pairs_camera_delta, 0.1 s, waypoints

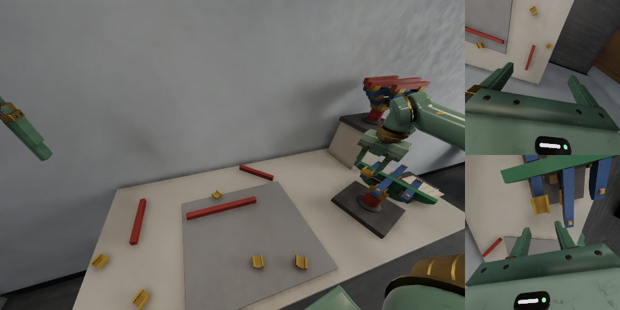R 469 42 541, 1 78 63, 56 52 -65, 48. L -390 9 254, 0 79 61, -92 24 -31, 110. Base. Head -23 38. Camera 603, 0 -79 -62

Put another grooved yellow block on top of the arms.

R: position x=-25 y=+13 z=-6 rotation rx=-0.4 ry=+1.7 rz=+1.5 | L: position x=+0 y=+0 z=+0 rotation rx=+0.2 ry=+0.0 rz=+0.1
